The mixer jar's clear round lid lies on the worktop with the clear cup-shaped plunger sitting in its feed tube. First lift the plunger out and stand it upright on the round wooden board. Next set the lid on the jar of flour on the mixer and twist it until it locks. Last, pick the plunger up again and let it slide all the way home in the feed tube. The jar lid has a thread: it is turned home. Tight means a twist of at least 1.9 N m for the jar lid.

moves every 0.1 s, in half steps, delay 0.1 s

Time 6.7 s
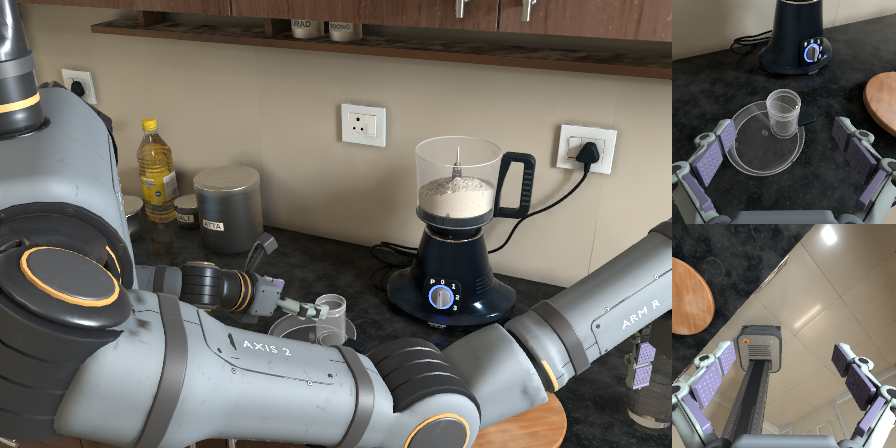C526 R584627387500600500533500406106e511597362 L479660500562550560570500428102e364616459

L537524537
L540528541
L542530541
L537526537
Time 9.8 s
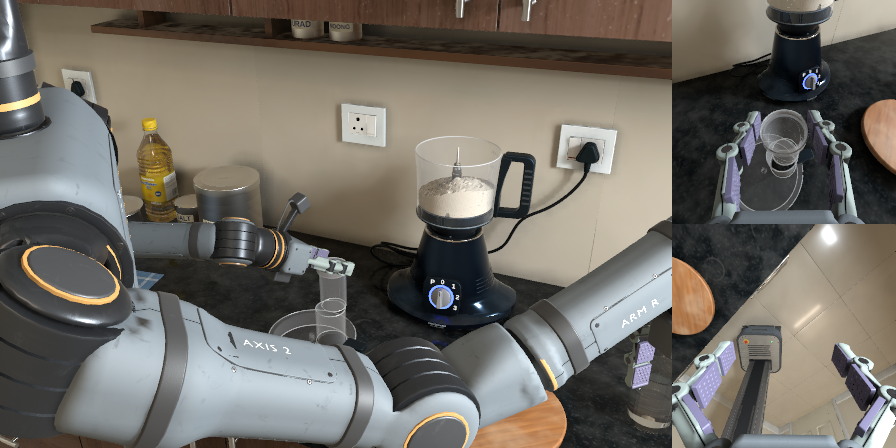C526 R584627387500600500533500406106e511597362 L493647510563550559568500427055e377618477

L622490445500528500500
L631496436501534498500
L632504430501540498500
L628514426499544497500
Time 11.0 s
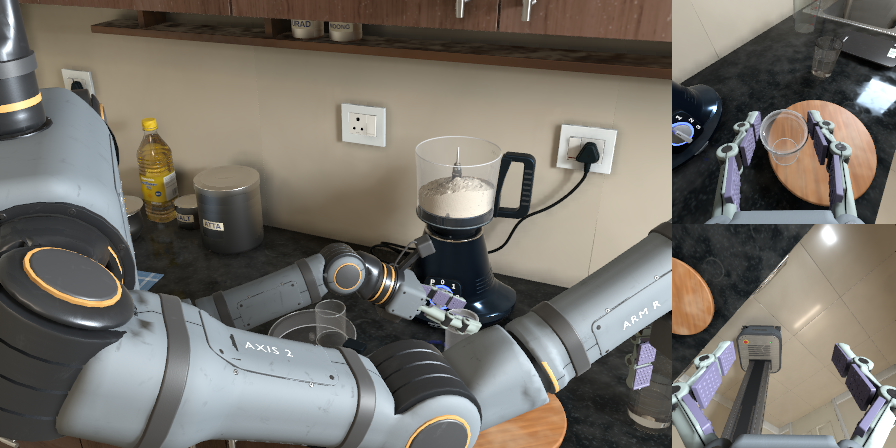C526 R584627387500600500533500406106e511598362 L548659477585550514516501401055e423637442

L517552484
L503542495
L496526498
hold
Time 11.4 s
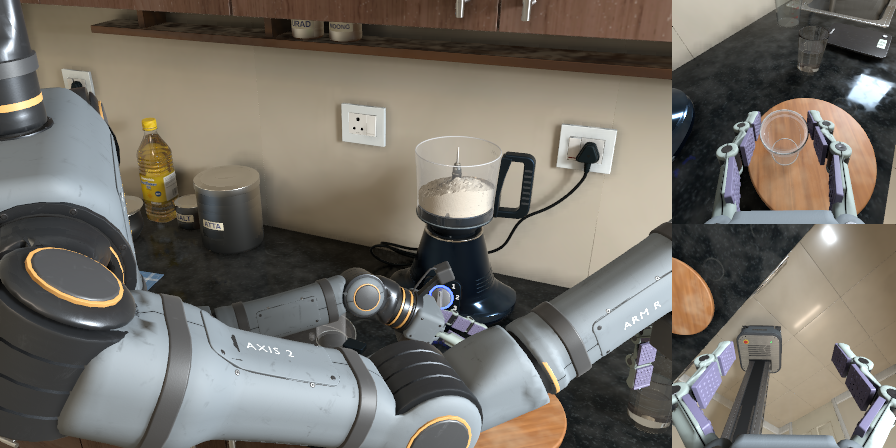C526 R584627387500600500533500406106e511598362 L552667474586550510512500401055e425637441

L497504501
R498498499
hold
hold
hold
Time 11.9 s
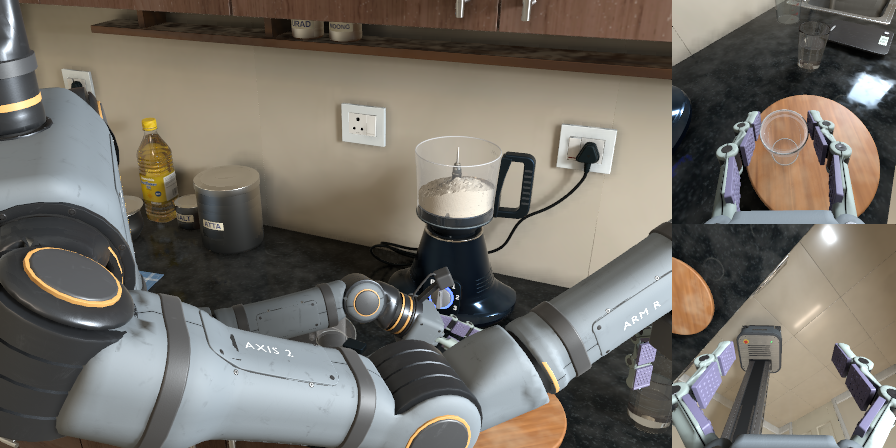C526 R584627387500600500533500406106e511598362 L551668474586550510512500401055e425637442

hold
L497500501
hold
hold
L497500501500500500527
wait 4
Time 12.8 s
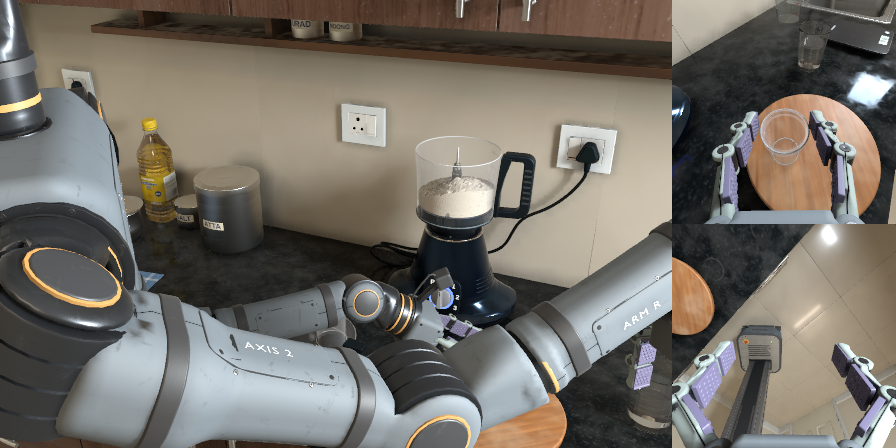C526 R584627387500600500533500406106e511598362 L551669474586550510512500401071e425637442

hold
L496490498
L494478499
L482468504501498498500
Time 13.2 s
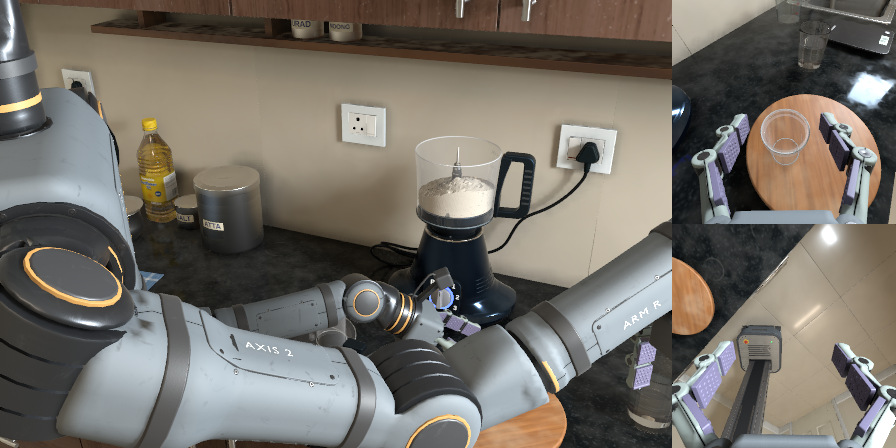C526 R584627387500600500533500406106e511598362 L551668474586550510512500401082e425637442

L464464513501490498500
L436466528502480496500
L407468542502470496500
L382472550503462495500
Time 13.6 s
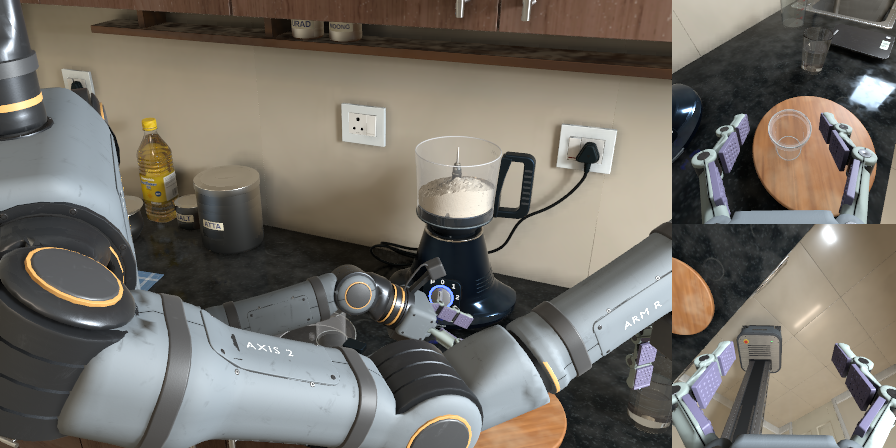C526 R584627387500600500533500406106e511598362 L545663477586549516518500402082e417637440

L369476555503456495500
L361482553503452495500
L359486552503450495500
L357492546504450493500
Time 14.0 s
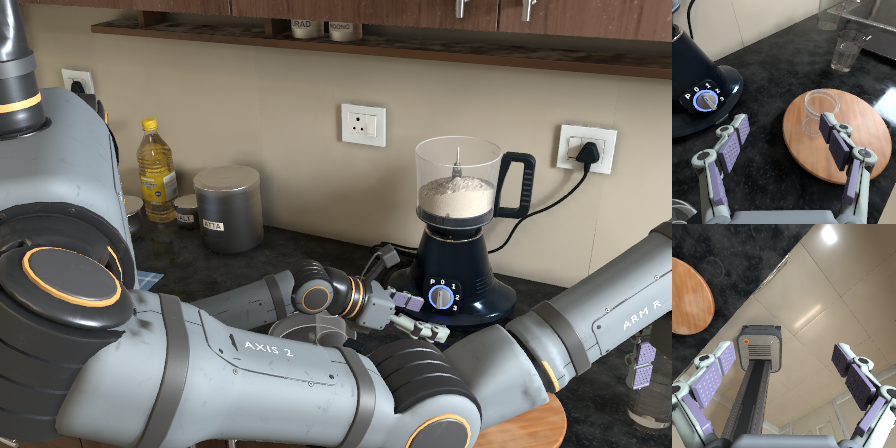C526 R584627387500600500533500406106e511597362 L525660485581547535540500408082e400636438

L357500544504448493500
L358508540505448494500
L362520538505448496500
L374534537507448495500
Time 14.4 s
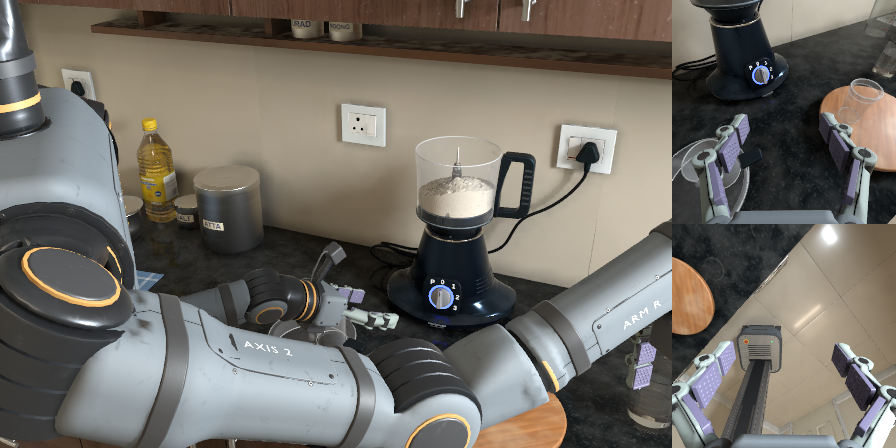C526 R584627387500600500533500406106e511597362 L503660492570544556563499422082e385631433

L389552538507448495500
L413564534510454494500
L440566530510462494500
L465552520507474495500
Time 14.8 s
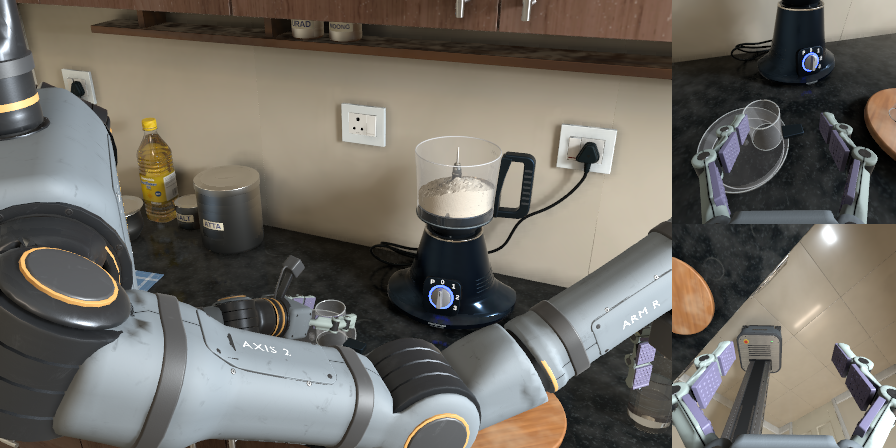C526 R584627387500600500533500406106e511597362 L487668498554540574581500441082e381629429

L483532512504484497500
hold
hold
hold
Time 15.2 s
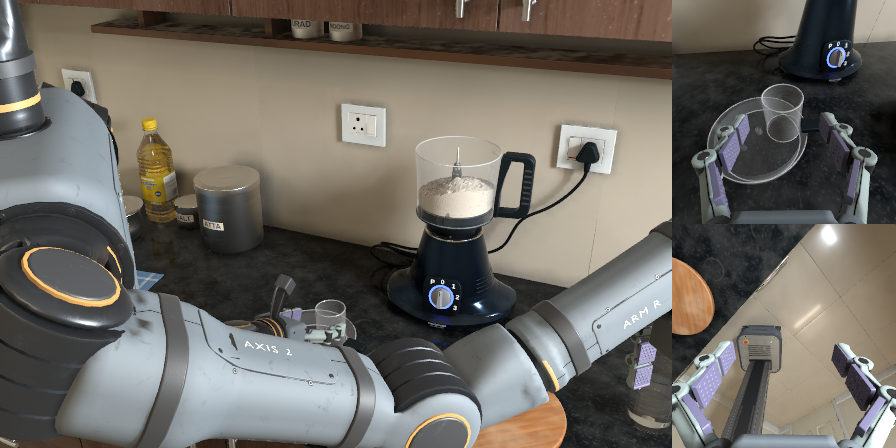C526 R584627387500600500533500406106e511597362 L484673500548537579586500449082e383630428

hold
hold
L506506514
L515512528
L524520546
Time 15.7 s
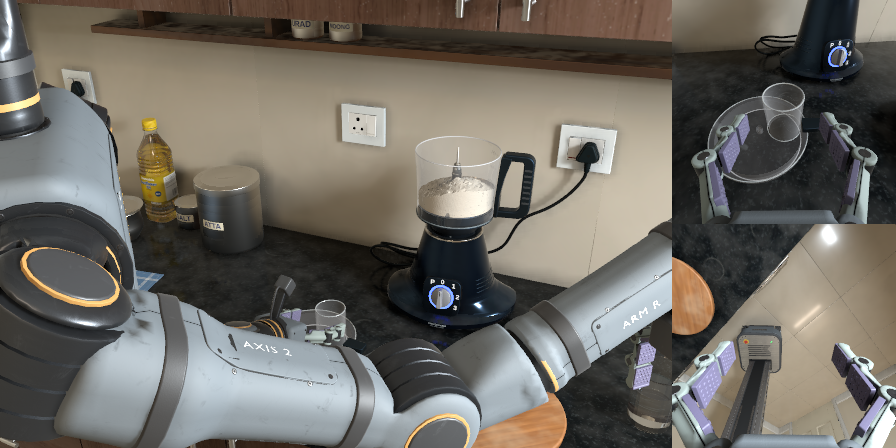C526 R584627387500600500533500406106e511597362 L484674501548538580586500449082e384631430

L531522554
L530524556
L526520549
L515512532
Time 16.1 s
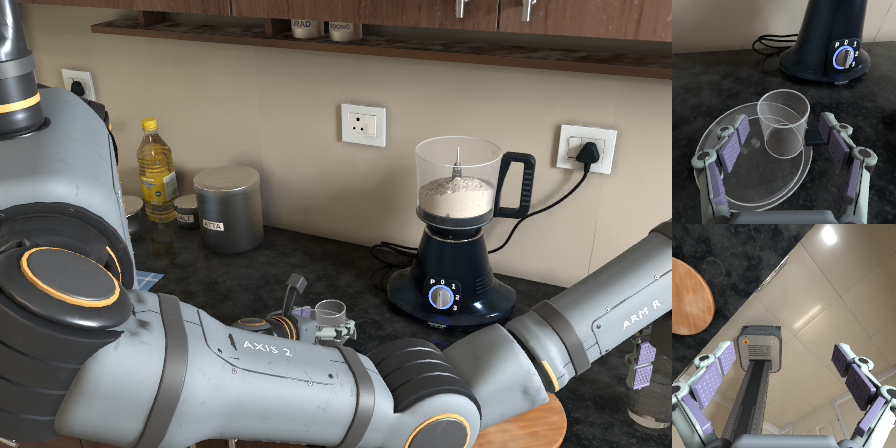C526 R584627387500600500533500406106e511597362 L489678509548537580586500449082e388633440

hold
L501500503
L498498499500500500460
L498498499500500500460
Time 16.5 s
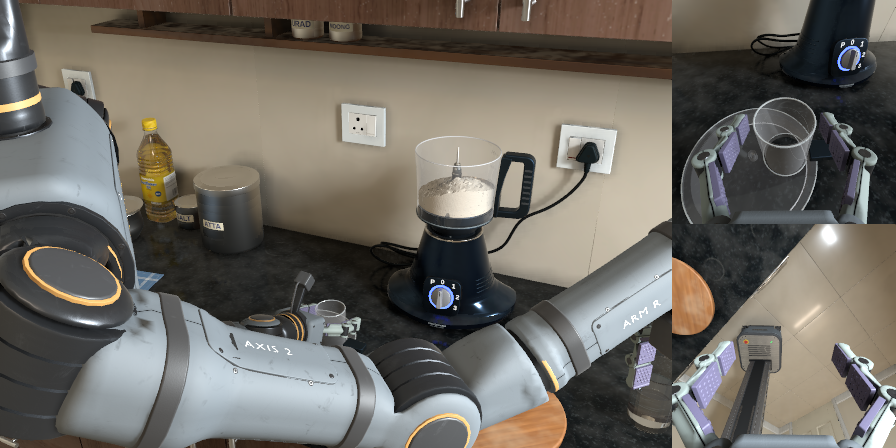C526 R584627387500600500533500406106e511597362 L491679512548538580586500449082e390634442

L498498499500500500460
L500498500500500500460
L498498499500500500460
L498498499500500500490
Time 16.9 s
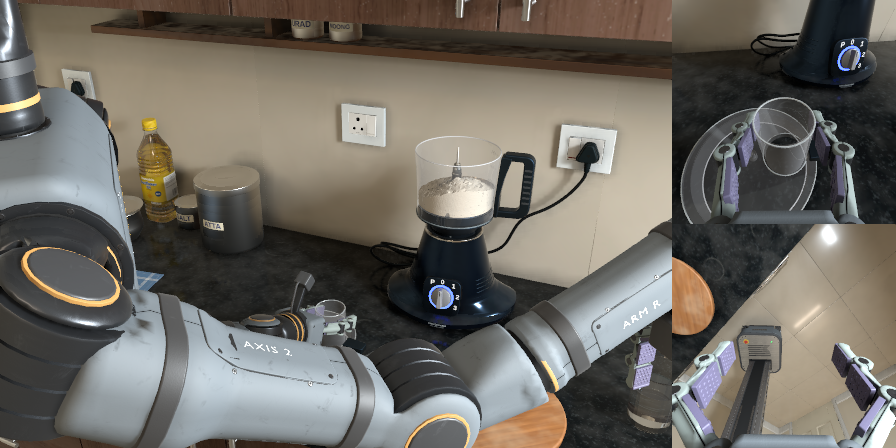C526 R584627387500600500533500406106e511597362 L491679512548538580586500449057e390634442

L498498499500500500490
L498498499500500500490
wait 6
L499498497
hold
L500498496
hold
L499498497
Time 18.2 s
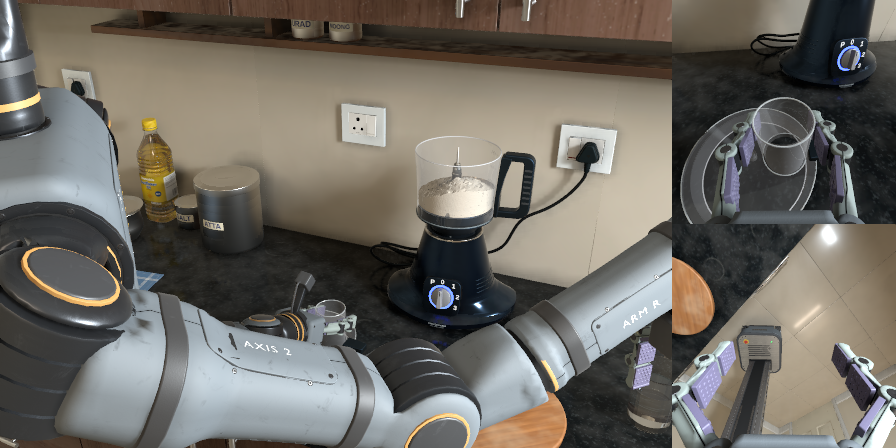C526 R584627387500600500533500406106e511597362 L491679512547538580586500449056e390634442

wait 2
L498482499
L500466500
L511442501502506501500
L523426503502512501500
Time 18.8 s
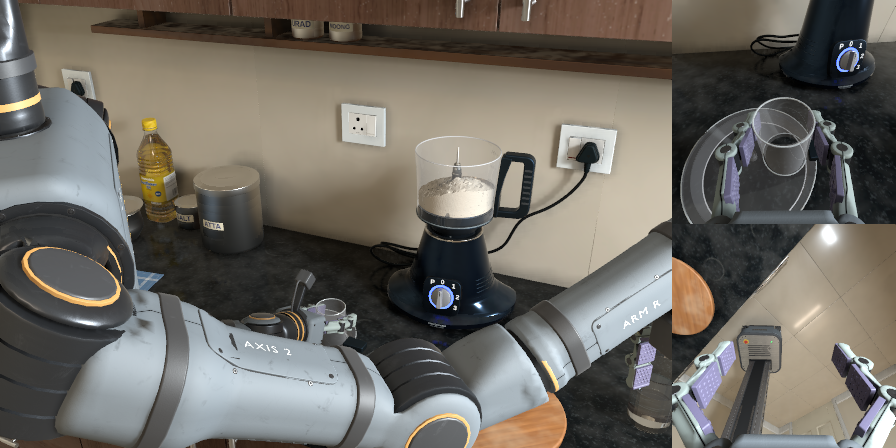C526 R584627387500600500533500406106e511597362 L491677512547538579586500449056e389634442

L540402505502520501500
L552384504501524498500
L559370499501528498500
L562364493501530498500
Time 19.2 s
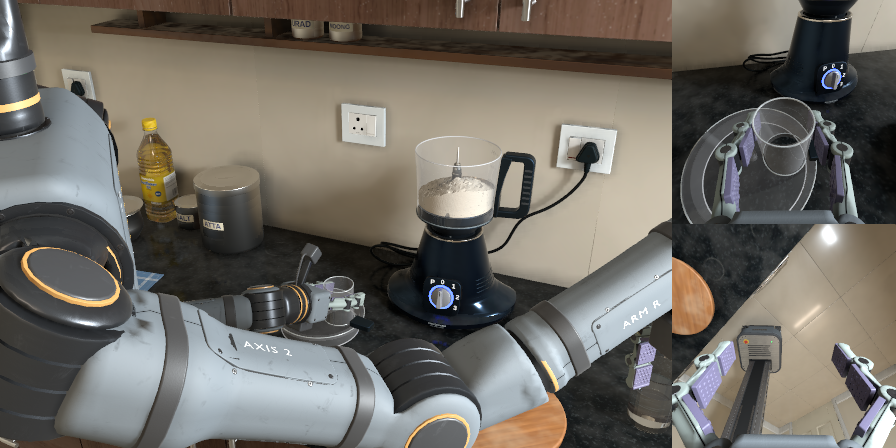C526 R584627387500600500533500406106e511597362 L497662513555538574580500440055e388633450

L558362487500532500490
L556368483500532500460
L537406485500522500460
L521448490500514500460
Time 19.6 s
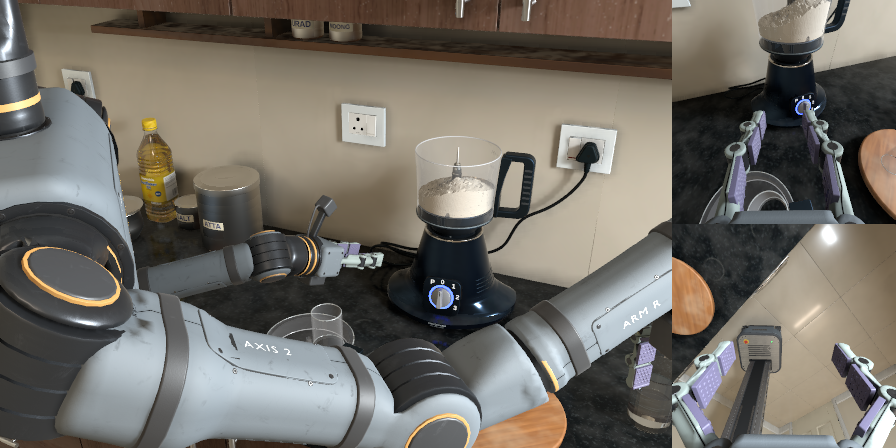C526 R584627387500600500533500406106e511597362 L507641511567538564569500428034e389630464

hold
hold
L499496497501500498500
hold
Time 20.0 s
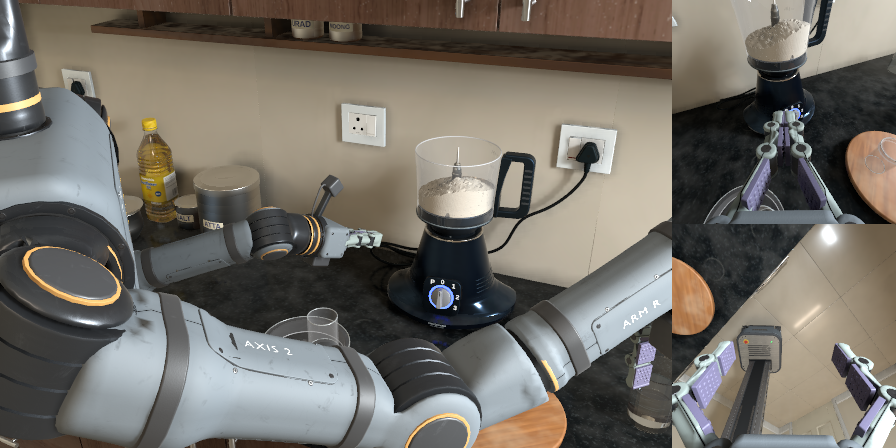C526 R584627387500600500533500406106e511597362 L509637511569538561566500425000e389629466

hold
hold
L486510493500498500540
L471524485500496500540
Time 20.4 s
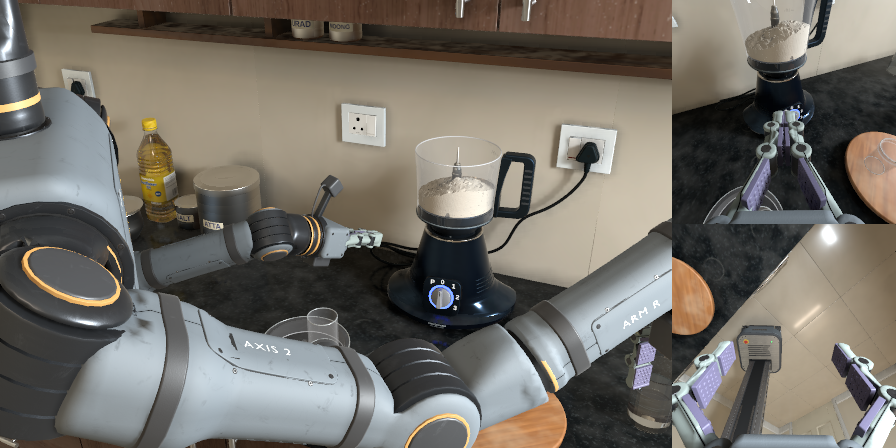C526 R584627387500600500533500406106e511597362 L509637511569537562567500426000e389630465

L449546476500490500540
L431562467500488500540
L416576457500484500540
L409582454500484500540
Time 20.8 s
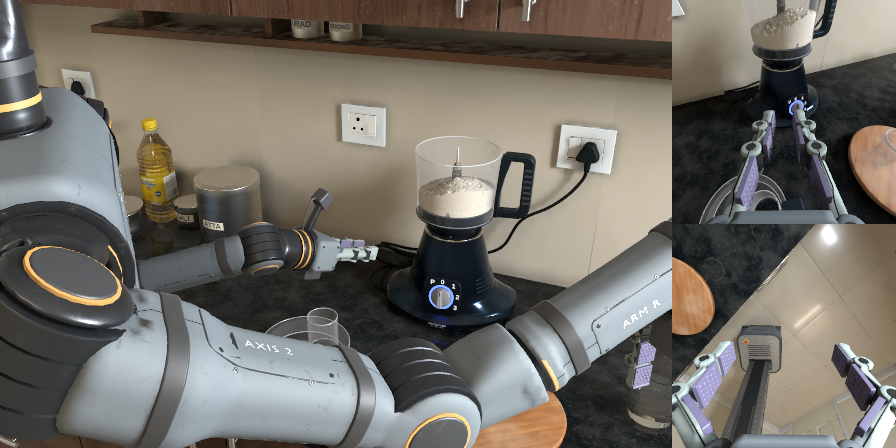C526 R584627387500600500533500406106e511597362 L501644507566538565570500429035e382630454

L408586451500484500540
L413590451500486500500
L422596454500488500500
L433600459500490500500
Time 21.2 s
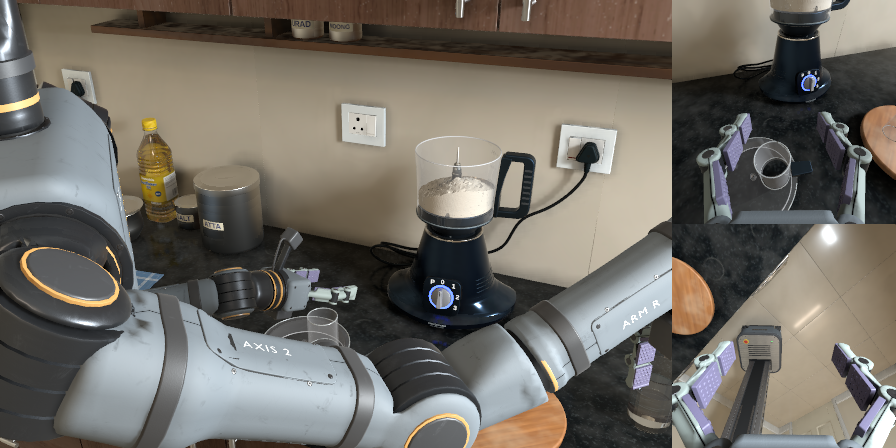C526 R584627387500600500533500406106e511597362 L487658500560537570576500435082e375627435

L452588467
L467572477
L482546486
hold
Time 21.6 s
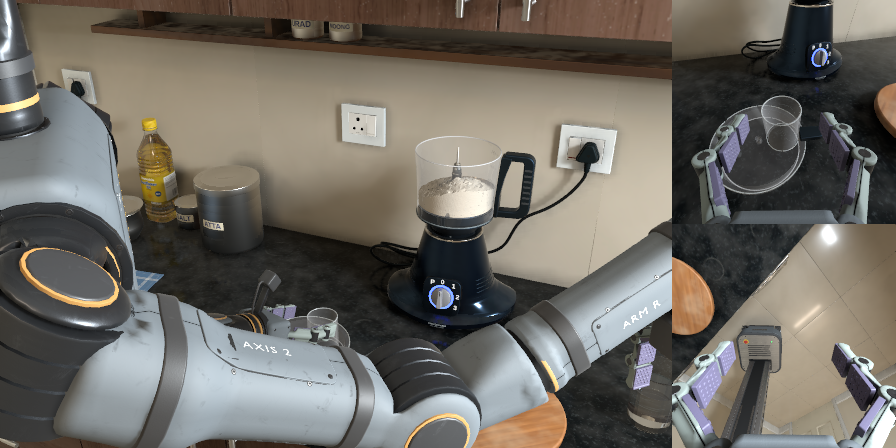C526 R584627387500600500533500406106e511597362 L480672495558537573578500438082e374625428

hold
hold
hold
L505504512
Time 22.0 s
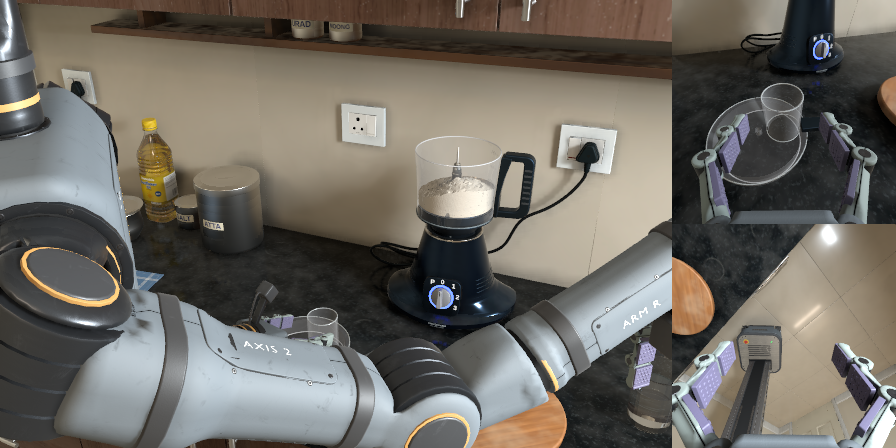C526 R584627387500600500533500406106e511597362 L479674495558537573578500438082e374625428

L517508524
L528518541
L535522549
L535524549
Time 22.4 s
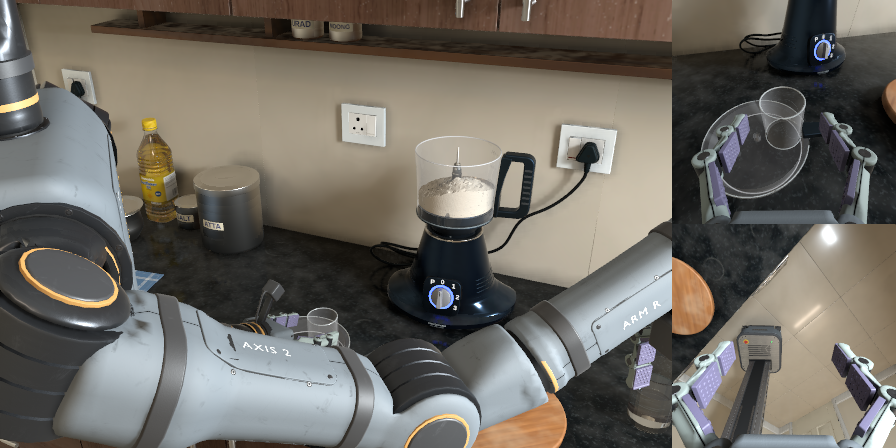C526 R584627387500600500533500406106e511597362 L483676500558537572578500438082e377628434

L532520543
L519514528
L509506513
hold
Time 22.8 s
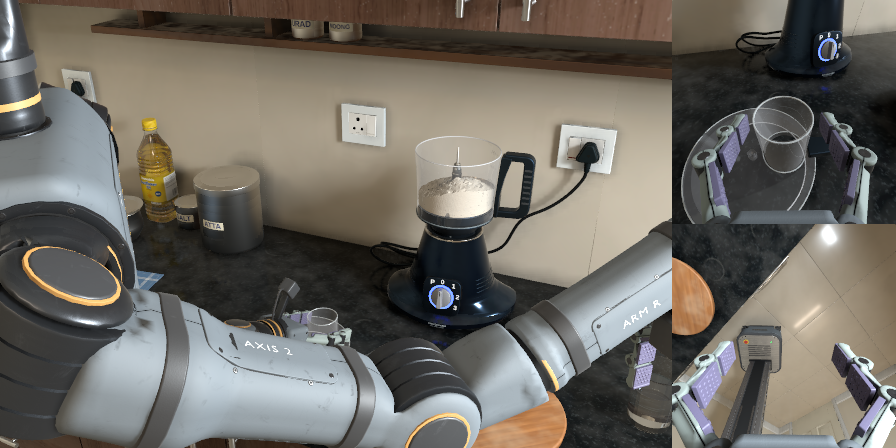C526 R584627387500600500533500406106e511597362 L487679505558537572578499438082e381630440

L498498499502498501460
L498498499502498501460
L498498499500500500460
L498498499500500500460
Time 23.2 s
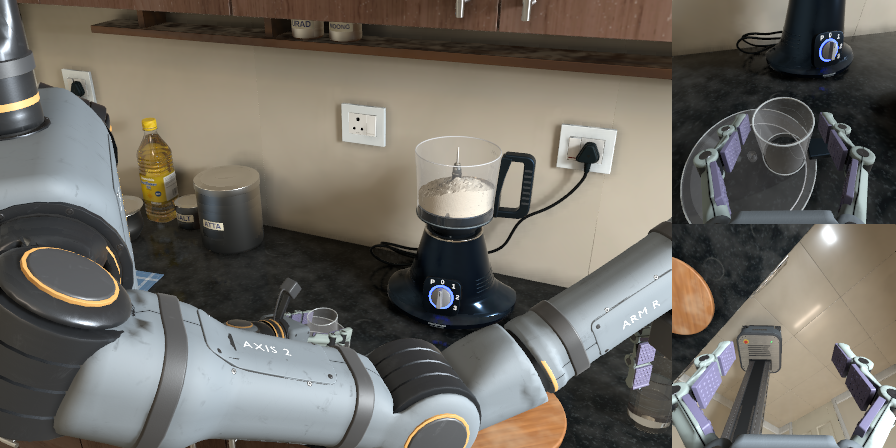C526 R584627387500600500533500406106e511597362 L487679505557537573579500438071e382631440

L498498499500500500460
L498498499500500500460
L498498499500500500490
L498498499500500500490
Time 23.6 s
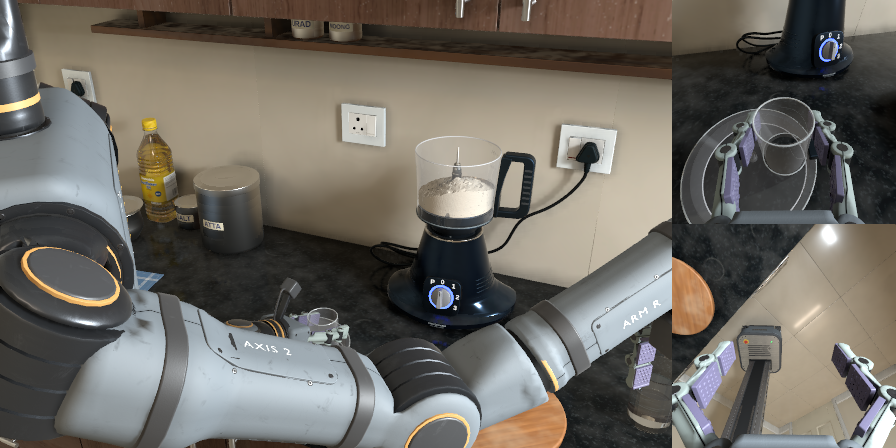C526 R584627387500600500533500406106e511597362 L487679505557537573579500438056e382631440

L498498499500500500490
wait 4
L498480499
L503460499
L515428505500504500500
L533406510500508500500
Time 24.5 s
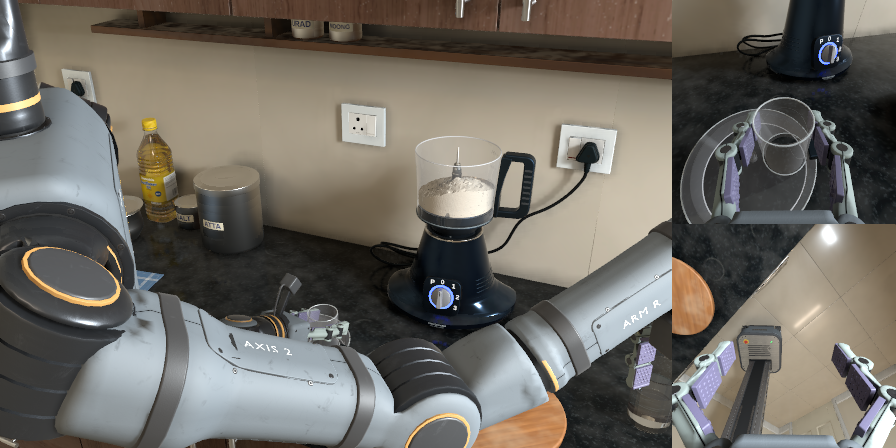C526 R584627387500600500533500406106e511597362 L488675506558538573578500438056e380630441

L551386515500514500500
L564376515502518501500
L571372511503520499500
L572370505503522499500
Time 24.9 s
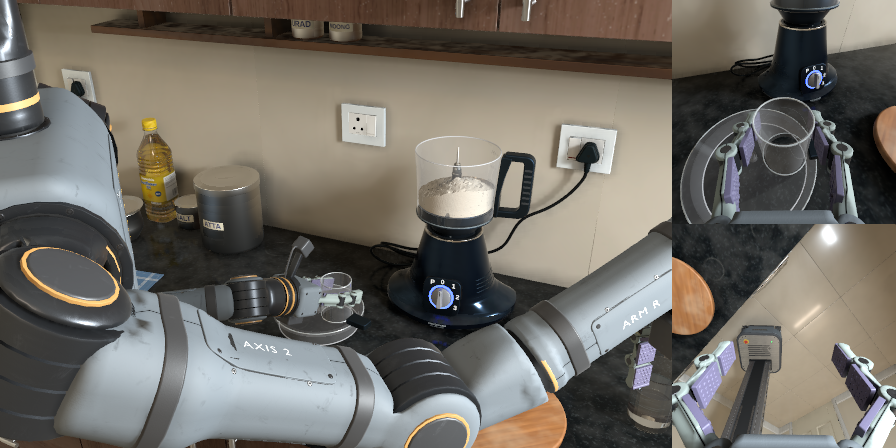C526 R584627387500600500533500406106e511597362 L497657508563538568573500432056e382630451

L571368498501522498500
L569366492500524500500
L565366486500524500500
L564366481500526500500
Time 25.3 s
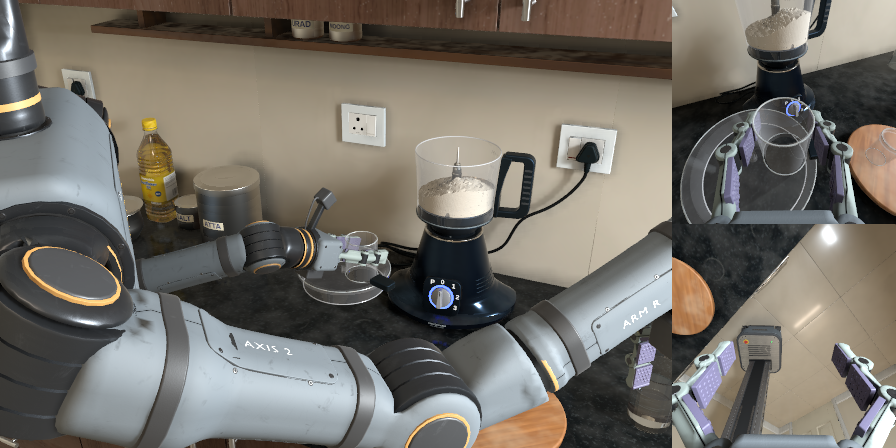C526 R584627387500600500533500406106e511597362 L508636508571538560564500424056e388630464

L560364474501526498500
L559364472501528498500
L558364469501530498500
L557364471503532499500
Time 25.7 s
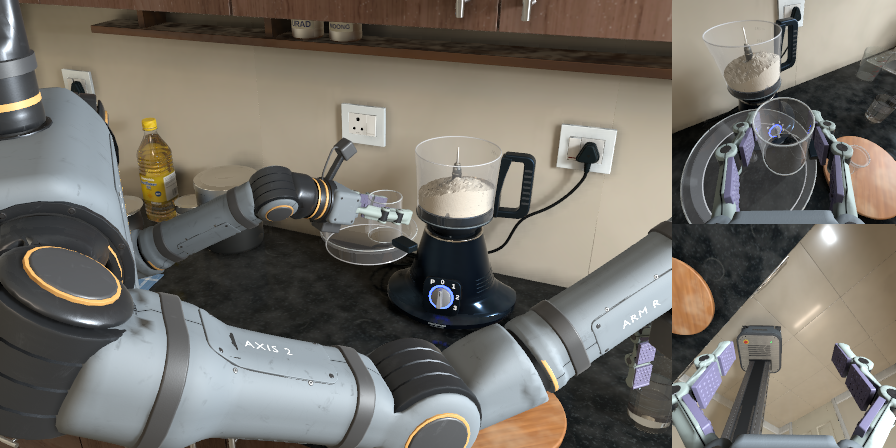C526 R584627387500600500533500406106e511598362 L518615504579538549553499415056e399627477

L560368483503536499500
L564374499503538499500
L569396528500540500500
L573418560500540500500
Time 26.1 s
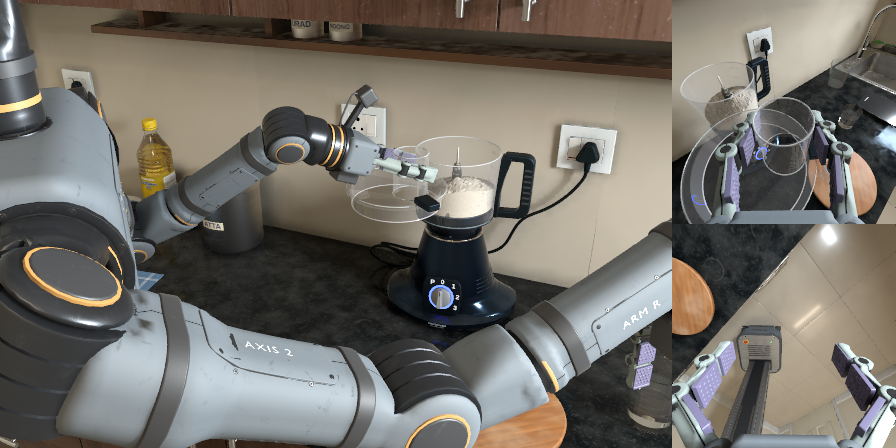C526 R584627387500600500533500406106e511598362 L529596503587538532535500406056e411618493

L573444591500538500500
L572464611501534498500
L568482622499530497500
L565494627499526497500
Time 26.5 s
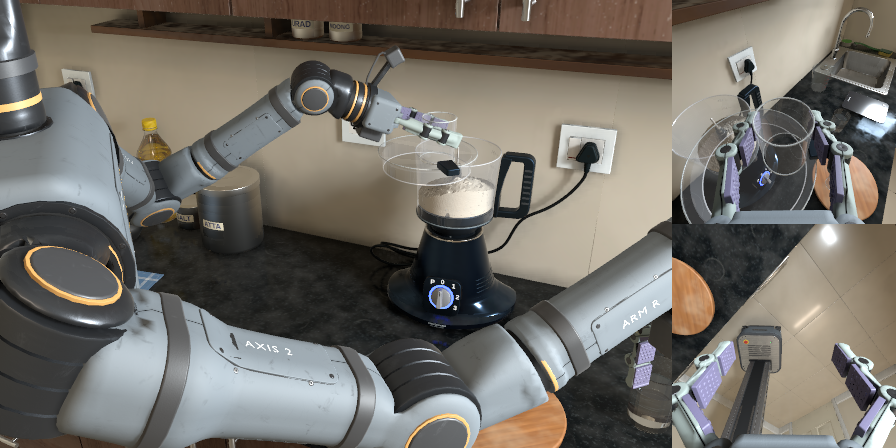C526 R584627387500600500533500406106e511598362 L541589518591539513514500401056e419608501

L565504627499522497500
L564508622502520496500
L554510601501516498500
L542510577501512498500
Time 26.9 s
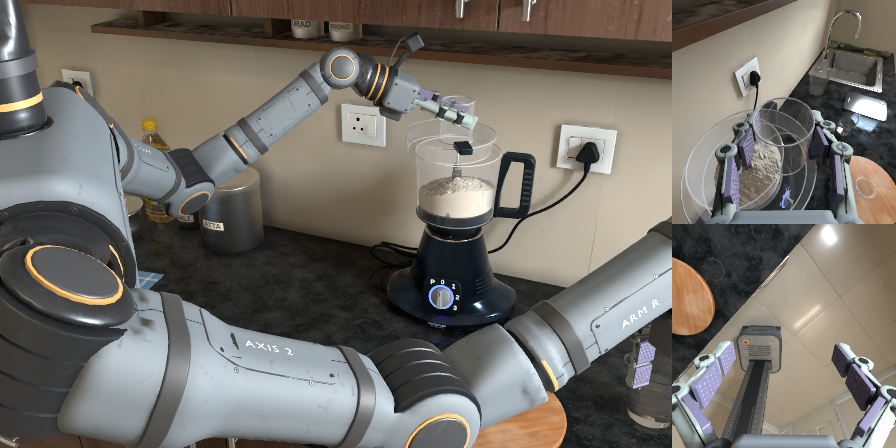C526 R584627387500600500533500406106e511598362 L551590538593537501501500400056e434603501

L524508546
hold
hold
hold
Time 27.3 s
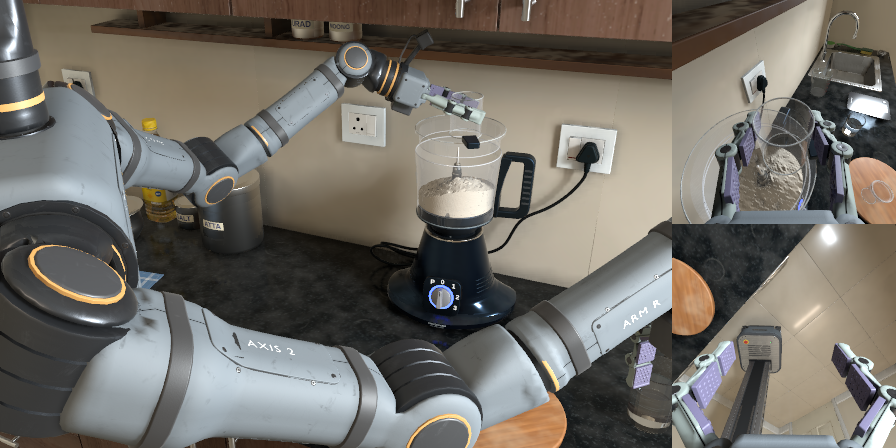C526 R584627387500600500533500406106e511598361 L555591544593537498498500400056e440600501

hold
hold
hold
L497502496
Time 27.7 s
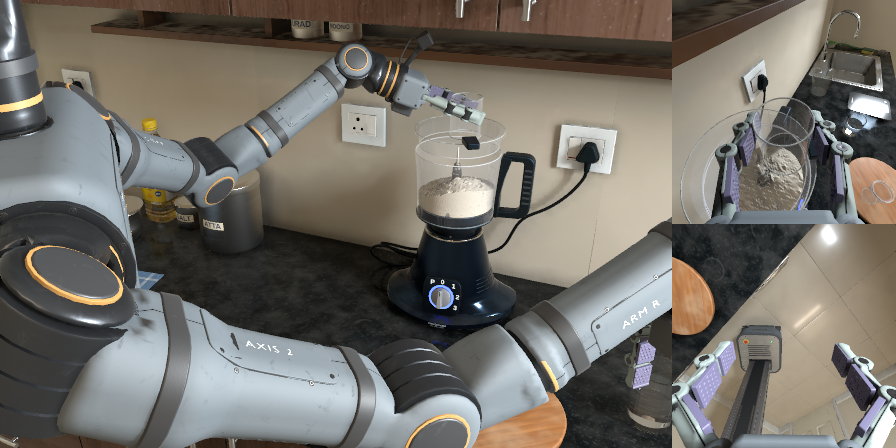C526 R584627387500600500533500406106e511598361 L555591544593537499499500400056e440600501

L496504495
L496508495
L496510495
L497512496
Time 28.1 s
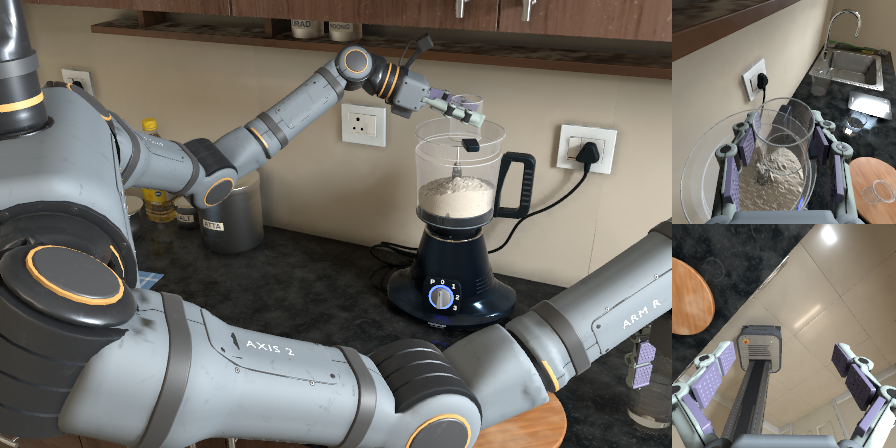C526 R584627387500600500533500406106e511598361 L555593544593537499499500400056e439601501

L497512496
L497512496
L497512496
L497512496
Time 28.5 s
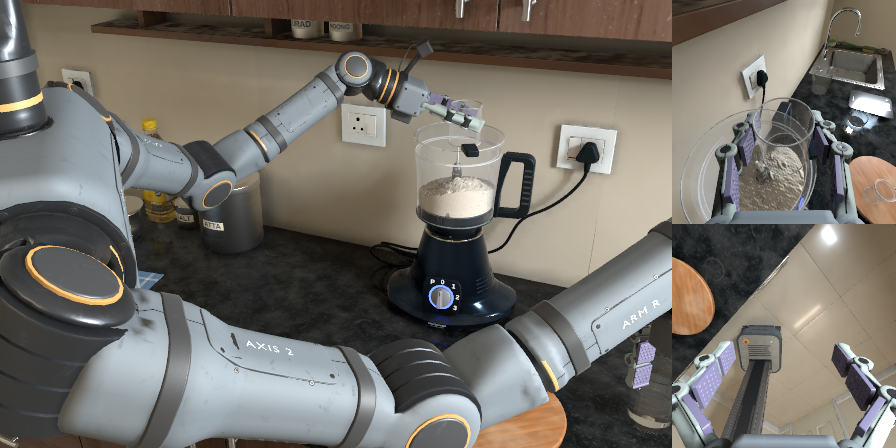C526 R584627387500600500533500406106e511598361 L555595544593537499499500400056e439602500

L497510496
L497510496
L497512496
L497512496
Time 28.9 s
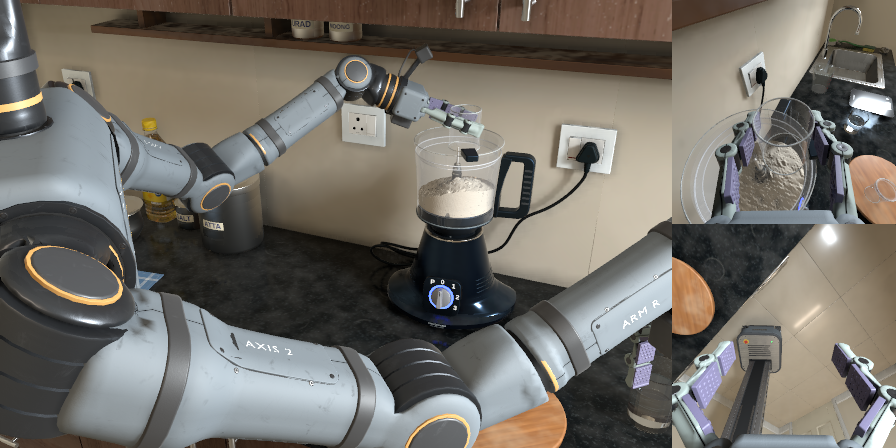C526 R584627387500600500533500406106e511598362 L555597544593537499499500400056e438603500

L497512496
L497514496
L499498497500500500500
hold
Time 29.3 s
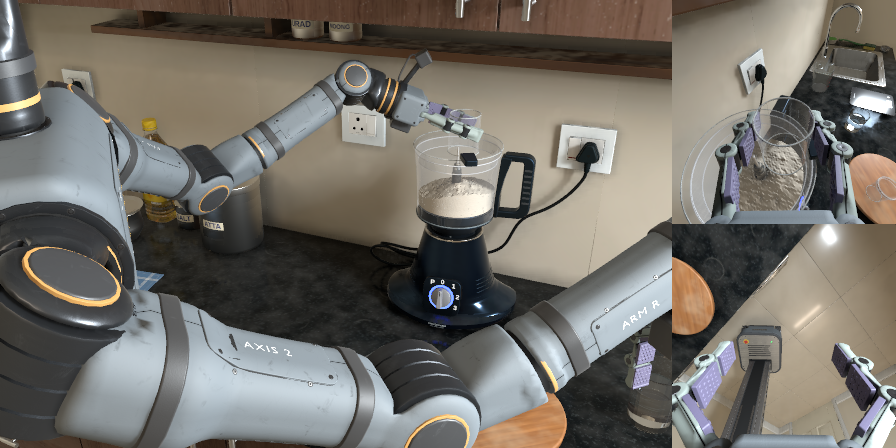C526 R584627387500600500533500406106e511598362 L555600544593537499499500400056e438603500

hold
hold
hold
hold
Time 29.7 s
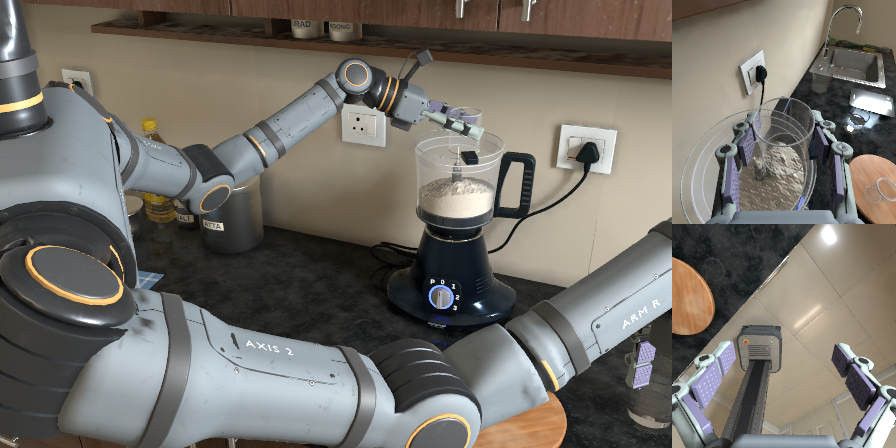C526 R584627387500600500533500406106e511598362 L555598544593537499499500400056e438603500

hold
hold
hold
hold
hold
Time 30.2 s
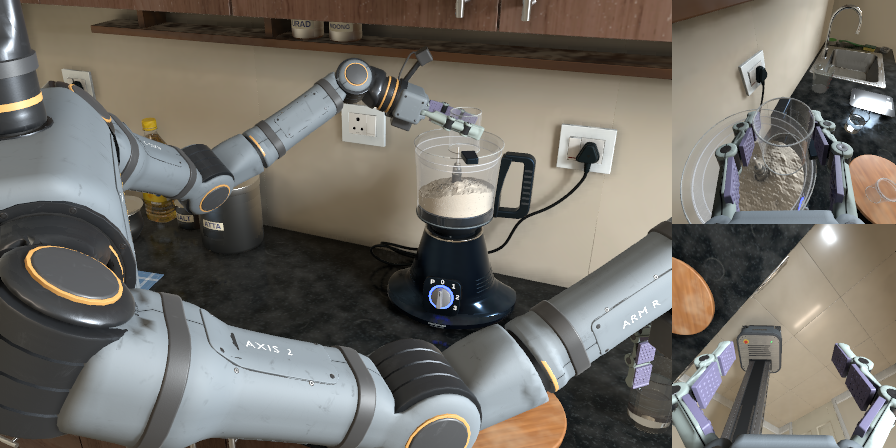C526 R584627387500600500533500406106e511598362 L555598544593537499499500400056e438603500

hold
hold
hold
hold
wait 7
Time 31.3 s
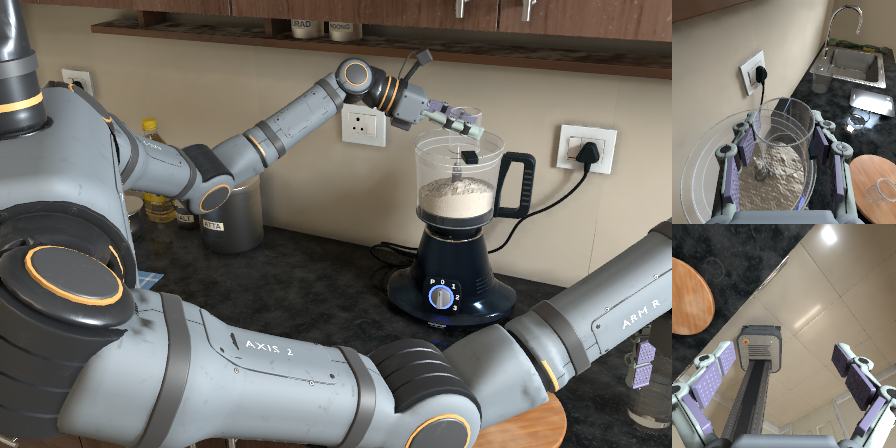C526 R584627387500600500533500406106e511598362 L555598544593537499499500400056e438603500

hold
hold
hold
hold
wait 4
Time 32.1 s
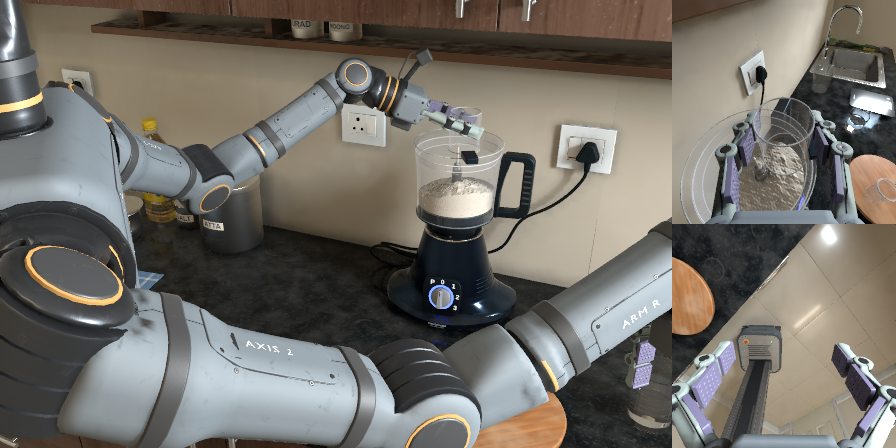C526 R584627387500600500533500406106e511598362 L555598544593537499499500400056e438603500

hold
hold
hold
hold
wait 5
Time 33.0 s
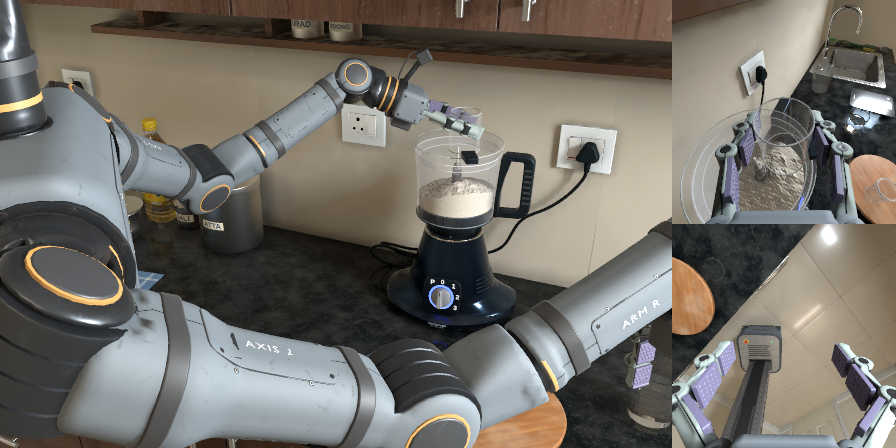C526 R584627387500600500533500406106e511598362 L555598544593537499499500400056e438603500

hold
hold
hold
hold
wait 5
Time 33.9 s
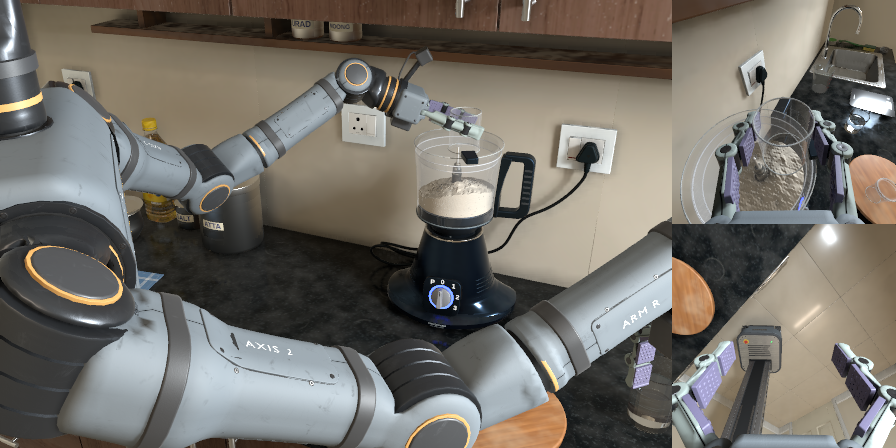C526 R584627387500600500533500406106e511598362 L555598544593537499499500400056e438603500

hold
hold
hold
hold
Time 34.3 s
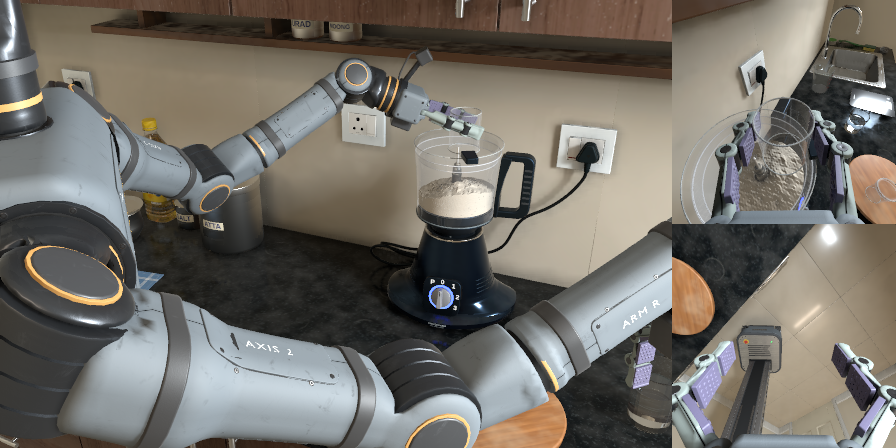C526 R584627387500600500533500406106e511598362 L555598544593537499499500400056e438603500

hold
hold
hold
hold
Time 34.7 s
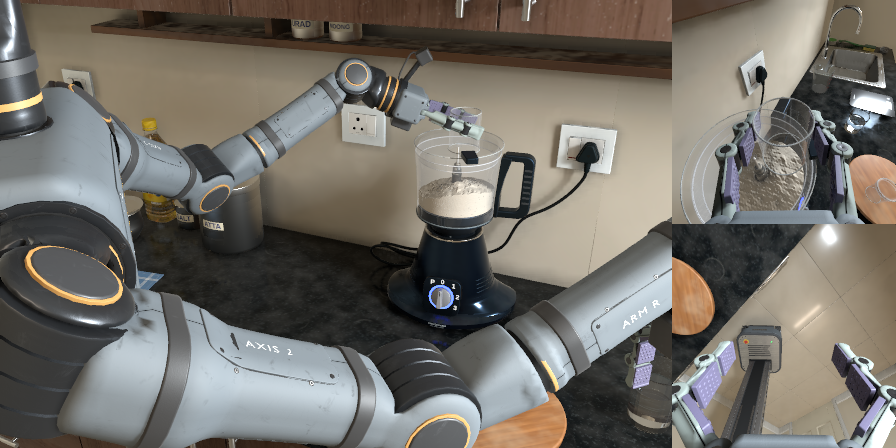C526 R584627387500600500533500406106e511598362 L555598544593537499499500400056e438603500

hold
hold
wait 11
L497498496
L497502496
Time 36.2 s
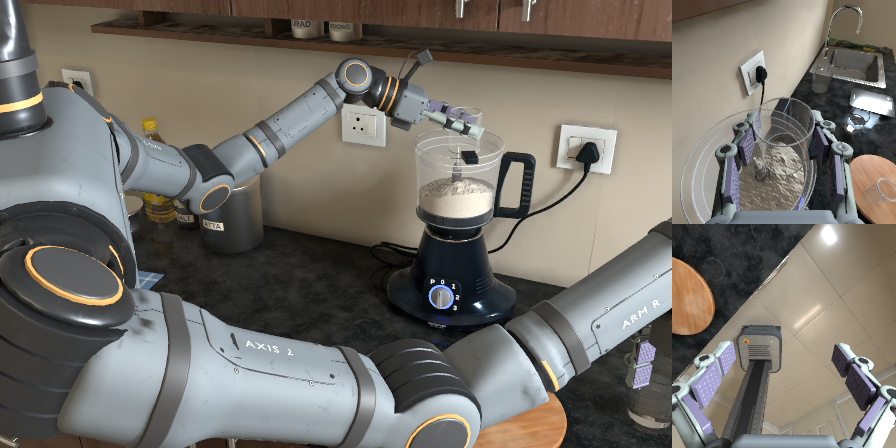C526 R584627387500600500533500406106e511598362 L555598544593537499499500400056e438603500

L497506496
L498508499
L499510497
L499510497
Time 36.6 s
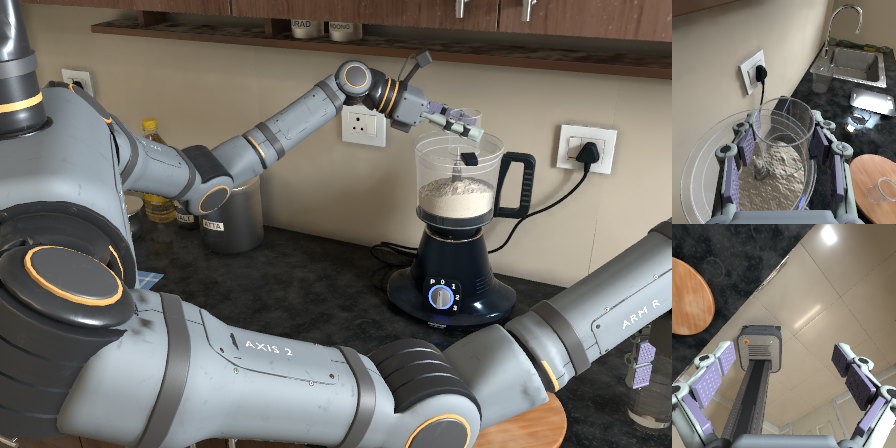C526 R584627387500600500533500406106e511598362 L554599544593537499499500400056e438603500

L498512499
L498510499
hold
L498508499
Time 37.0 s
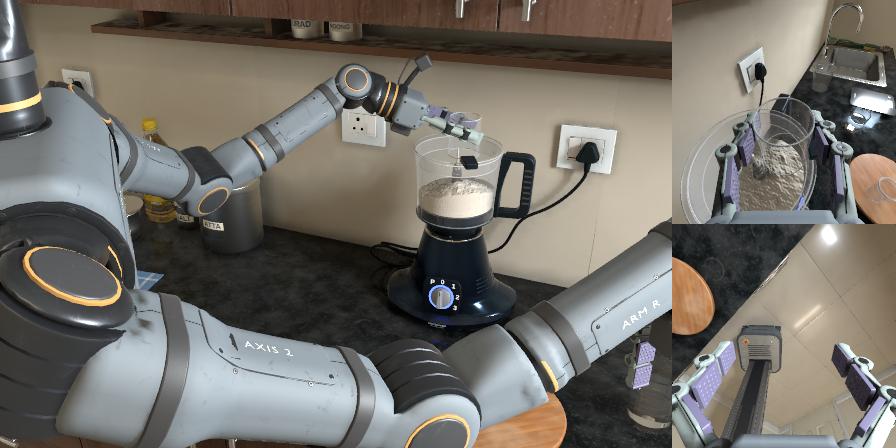C526 R584627387500600500533500406106e511598362 L554600544593537499499500400056e438604499

L498498499
hold
hold
hold
